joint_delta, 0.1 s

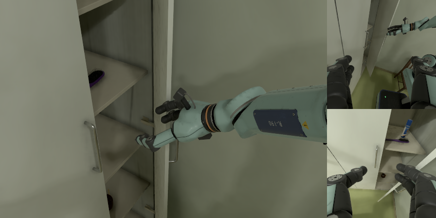R joints 79 -35 35 142 82 37 -34, 472 -427 1168, 82 -16 -55, -12 -99 10, 77, tips 0 -50 177, 15 49 178, -15 49 178. L joints -6 19 -7 103 28 87 -29, 532 35 1207, -5 -93 -37, -93 -9 36, 152, tips 0 92 177, 15 -91 178, -15 -91 178. Torso joints 499. Camera 201 116 1690, 33 -72 -61, -91 -42 1

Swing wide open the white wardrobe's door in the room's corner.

R554489613477664438466501t500500500i500500500m500500500
